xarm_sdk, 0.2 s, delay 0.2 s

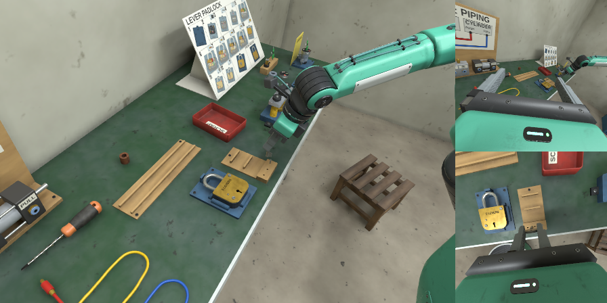R 389 -510 124, 32 -10 -94, -28 -96 1, 25. L 505 69 316, 42 -90 -7, -89 -43 15, 110. Base. Camera 410 115 675, 10 -71 -70, -98 -21 7
right.set_servo_cartesian([388.9, -510.0, 123.7, 179.7, -19.6, -15.9])
right.set_gripper_position(193)
left.set_servo_cartesian([505.4, 69.1, 316.2, 115.6, -80.5, -0.4])
left.set_gripper_position(850)
base.move(0.0, 0.0, 0.0)

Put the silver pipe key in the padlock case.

right.set_servo_cartesian([436.3, -422.6, 121.7, 179.7, -19.6, -15.8])
right.set_gripper_position(0)
left.set_servo_cartesian([506.4, 68.3, 315.6, 115.5, -80.5, -0.3])
